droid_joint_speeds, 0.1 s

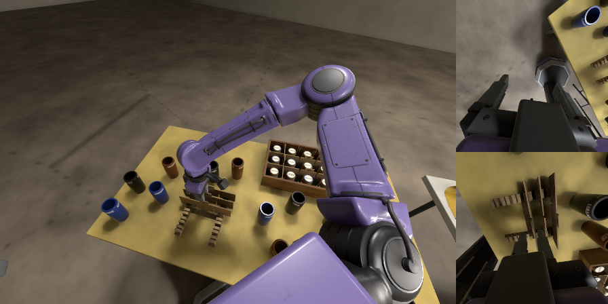R joints 117 32 53 116 -57 -72 49, 418 -100 143, 0 0 -100, 71 -71 -1, 24. L joints 170 89 28 123 -29 -133 84, 378 377 302, 0 0 -100, 0 -100 0, 94. Torso joints 768. Base. Head -29 49. Camera 118 -38 701, 58 -32 -75, -48 -87 0

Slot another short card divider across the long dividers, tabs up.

[-0.24, -0.10, -0.08, -0.08, -0.35, 0.18, 0.09, 0.75, 0.01, 0.02, 0.00, 0.01, 0.01, -0.03, 0.02, 0.00, -0.001, 0.000, 0.000, 0.00, 0.00, 0.00]
